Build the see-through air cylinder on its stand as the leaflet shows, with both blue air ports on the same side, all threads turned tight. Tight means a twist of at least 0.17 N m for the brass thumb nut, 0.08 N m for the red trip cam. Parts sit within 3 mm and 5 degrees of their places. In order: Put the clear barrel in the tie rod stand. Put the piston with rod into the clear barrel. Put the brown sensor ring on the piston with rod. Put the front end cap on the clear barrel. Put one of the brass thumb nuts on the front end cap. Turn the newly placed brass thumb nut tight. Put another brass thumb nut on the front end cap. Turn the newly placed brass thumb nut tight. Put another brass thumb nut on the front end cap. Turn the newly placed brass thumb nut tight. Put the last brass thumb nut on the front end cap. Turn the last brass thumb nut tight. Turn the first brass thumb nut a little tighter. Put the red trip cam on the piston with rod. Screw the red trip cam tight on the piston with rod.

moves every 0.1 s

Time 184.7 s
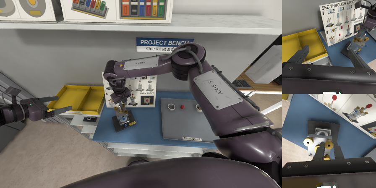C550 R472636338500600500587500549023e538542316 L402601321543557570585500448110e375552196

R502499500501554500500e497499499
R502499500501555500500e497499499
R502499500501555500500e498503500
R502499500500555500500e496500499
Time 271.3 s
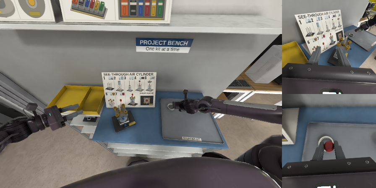C550 R568655354496578562600499507027e624558272 L421611318569531565570497428045e372552200

R454475488500488500500 L530514493509511490500
R454475488500488500500 L531514494509511490500
R455475488500488500500e493495515 L533517496509510491500
R455476488500488500500 L534519499508509492500
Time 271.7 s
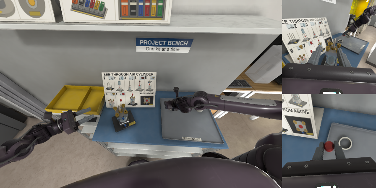C550 R547643350485578561597499525027e622557276 L435618316582512556556498417045e369556214

R455475489500488500500 L532517502506507494500
R454476488499488500500 L528516504504505496500
R454475488499488500500 L526516506503503497500
R455475488500488500500e481492529 L523515508502501498500
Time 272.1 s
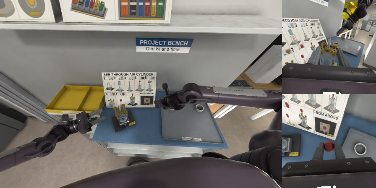C550 R527633345474578556591499542027e617555286 L447626318586504550550499414045e370563230

R455474488500488501500e478490529 L519513508e505511525
R455475487500488500500e475490529 L514510506
R454476487500488500500e472490530 L508504503
R453478488500488500500e468489529 L502501500
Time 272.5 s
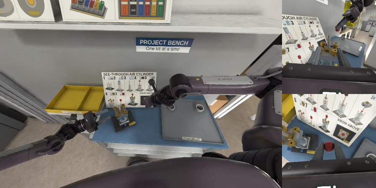C550 R506622340464578551581500558027e606551298 L452629320586503550550500414045e371567237

R452481487500488500500
R451485487500488500500
R450489487500487500500
R450493487500487501500
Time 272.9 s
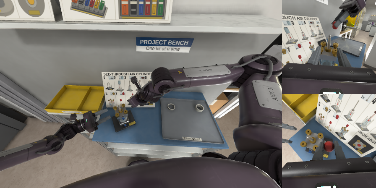C550 R484616335456579543569499573027e591547309 L452629321586503551551500414045e372567237

R453498487500488501500e462497517
R457500488500490501500e463497514
R468500491500492500500e471502510
R480500493500495500500e483505505
